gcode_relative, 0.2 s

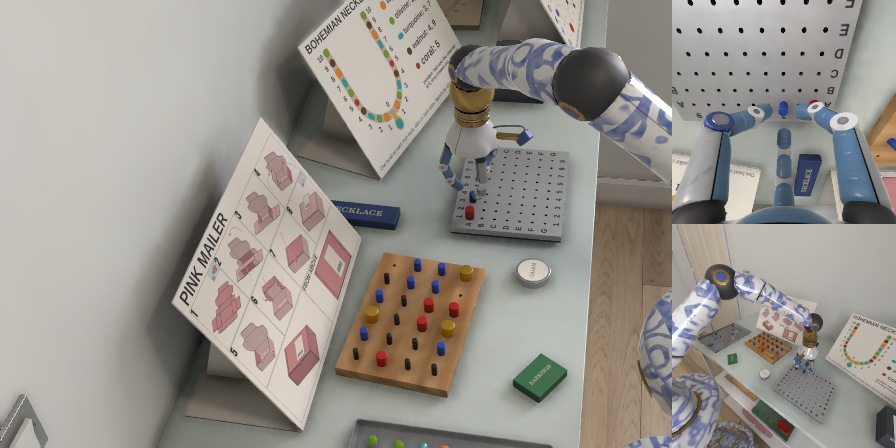R 411 -390 879, 0 -2 -100, 74 67 -1, 30, tips 0 -23 147, 20 11 147, -19 11 147. Camera 641 924 2017, 1 -74 -67, -99 7 -10

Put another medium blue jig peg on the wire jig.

G91 G1 X16.1 Y21.0 Z17.1 A0.0 B0.0 C0.0 S30.8
